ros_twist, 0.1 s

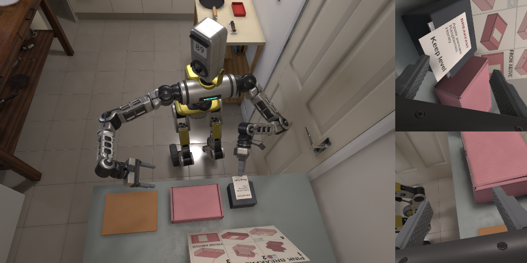R 442 -354 1030, 15 81 -57, 99 -16 4, 79. L 496 62 981, 79 -25 -56, 40 -48 78, 80. Base. Camera 802 -301 2018, -47 17 -86, 24 97 6

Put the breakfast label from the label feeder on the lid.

right_twist: {linear: {x: -0.001, y: 0.003, z: 0.003}, angular: {x: 0.00, y: 0.00, z: 0.00}}
right_gripper: {position: 0.079}
left_twist: {linear: {x: -0.002, y: 0.052, z: 0.010}, angular: {x: -0.82, y: 0.68, z: 0.10}}
left_gripper: {position: 0.088}
cmd_vel: {linear: {x: 0.000, y: 0.000}, angular: {z: 0.00}}
